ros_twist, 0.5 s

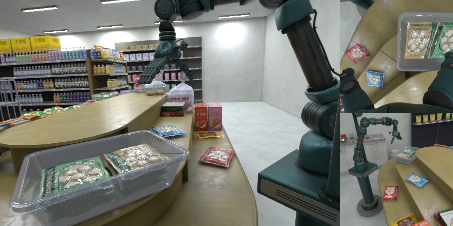R 413 370 501, 0 0 -100, 6 100 0, 126, tips 0 -103 125, 35 103 128, 12 103 128, -12 103 128, -35 103 128. Camera -166 800 534, 79 -58 -20, -60 -80 -4

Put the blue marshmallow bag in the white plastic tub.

twist: {linear: {x: 0.172, y: -0.135, z: -0.109}, angular: {x: 0.01, y: 0.00, z: -0.12}}
gripper: {position: 0.126}
thumb: {thumb_x: 0.000, thumb_y: 0.000, thumb_z: 0.000}
index: {index_x: 0.000, index_y: 0.000, index_z: 0.000}
middle: {middle_x: 0.000, middle_y: 0.000, middle_z: 0.000}
ring: {ring_x: 0.000, ring_y: 0.000, ring_z: 0.000}
little: {little_x: 0.000, little_y: 0.000, little_z: 0.000}
